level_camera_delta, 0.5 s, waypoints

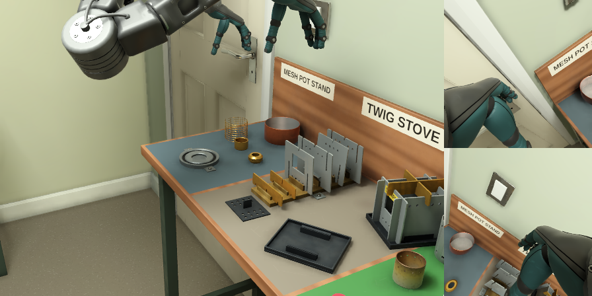R 152 247 1075, 0 100 0, 88 0 47, 96, tips 15 -12 123, 21 106 124, 4 106 125, -13 107 122. L 30 356 1486, 0 100 0, -88 0 -47, 96, tips 15 12 123, 21 -106 124, 4 -106 125, -13 -107 122. Base. Camera 571, 0 42 91, 100 0 0

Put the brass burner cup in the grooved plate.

R500499500 L500499500 B500457456
